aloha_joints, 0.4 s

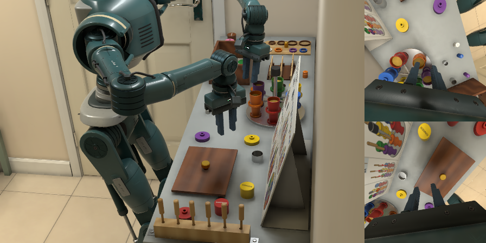R joints 89 63 -93 116 -92 86 -79, 406 -266 140, 0 1 -100, -74 -67 -1, 29. L joints 91 23 -93 94 -82 84 -58, 439 32 154, -9 -9 -99, -77 63 1, 29. Torso joints 455. Base. Camera 643 -1635 1009, -22 83 -52, 97 21 -8
[1.592, 0.394, -1.627, 1.641, -1.436, 1.462, -1.020, 0.27, 1.553, 1.095, -1.622, 2.019, -1.600, 1.506, -1.384, 0.27, 0.455, 0.000, 0.000, 0.000]

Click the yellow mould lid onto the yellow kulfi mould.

[1.558, 0.243, -1.628, 1.520, -1.452, 1.304, -0.542, 0.27, 1.529, 1.438, -1.602, 2.055, -1.604, 1.503, -1.196, 0.27, 0.454, 0.000, 0.000, 0.000]
